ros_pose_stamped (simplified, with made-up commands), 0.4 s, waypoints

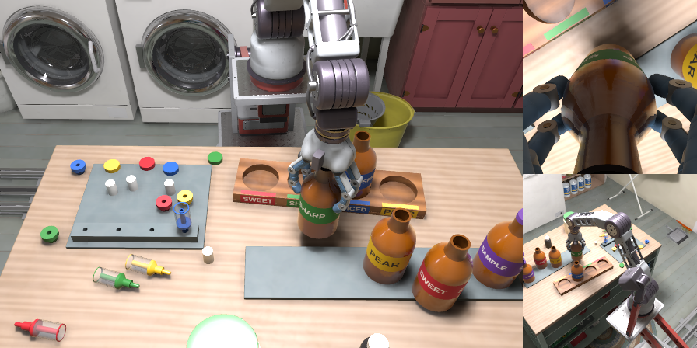R 867 29 161, 1 0 -100, 61 79 0, 68, tips 19 -43 146, 18 41 146, -18 41 146, -18 -42 146. Base. Camera 1468 -141 862, -68 6 -73, 8 100 1
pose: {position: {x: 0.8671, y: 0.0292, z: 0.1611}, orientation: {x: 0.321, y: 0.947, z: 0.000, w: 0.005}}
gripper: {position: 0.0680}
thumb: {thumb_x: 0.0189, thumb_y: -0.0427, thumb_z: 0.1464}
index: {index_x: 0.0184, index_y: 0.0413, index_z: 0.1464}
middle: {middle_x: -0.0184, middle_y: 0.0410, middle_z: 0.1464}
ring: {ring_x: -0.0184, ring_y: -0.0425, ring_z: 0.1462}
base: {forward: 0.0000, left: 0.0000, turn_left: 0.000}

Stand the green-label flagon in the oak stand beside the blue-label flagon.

pose: {position: {x: 0.7478, y: 0.0330, z: 0.1614}, orientation: {x: 0.506, y: 0.862, z: -0.002, w: 0.003}}
gripper: {position: 0.0530}
thumb: {thumb_x: 0.0185, thumb_y: -0.0204, thumb_z: 0.1426}
index: {index_x: 0.0184, index_y: 0.0048, index_z: 0.1366}
middle: {middle_x: -0.0184, middle_y: 0.0047, middle_z: 0.1366}
ring: {ring_x: -0.0184, ring_y: -0.0042, ring_z: 0.1363}
base: {forward: 0.0000, left: 0.0002, turn_left: 0.000}
